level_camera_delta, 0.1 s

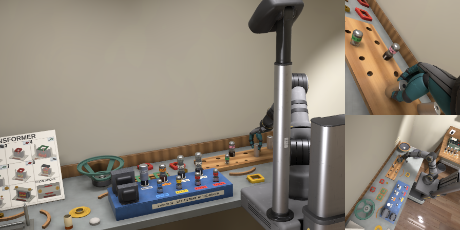R 368 722 1869, 0 100 0, -58 0 81, 24, tips 13 18 105, 18 55 106, 3 56 106. Base. Camera 793, -2 28 96, 100 5 0

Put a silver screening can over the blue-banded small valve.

R497484498500500500485t501506498i500497500m500499499 B500500500
